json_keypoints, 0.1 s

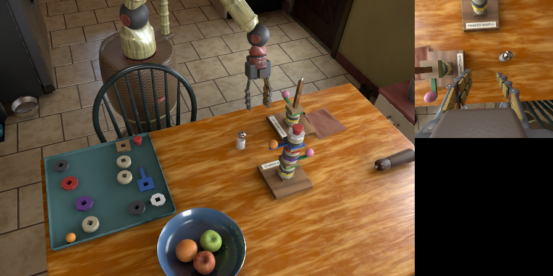R 661 176 162, 24 -9 -97, -33 -94 1, 65. Base. Camera 1381 -679 1130, -53 43 -73, 63 78 1
{"arm": {"points": [632.1, 187.1, 278.4, 674.9, 215.9, 162.0, 646.9, 135.8, 162.9]}, "base": [0.0, 0.0, 0.000]}

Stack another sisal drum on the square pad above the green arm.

{"arm": {"points": [631.9, 132.7, 273.7, 674.5, 161.4, 157.2, 646.5, 81.3, 158.2]}}
